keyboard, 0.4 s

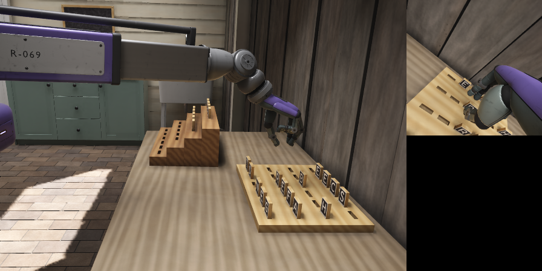R 216 258 830, 10 100 0, 99 -10 5, 21, tips 15 30 122, 24 65 123, 7 66 123, -9 31 78, -18 32 70. Base. Camera 382, 1 29 96, 100 -3 0

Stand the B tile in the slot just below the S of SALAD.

> d44 f36 s37
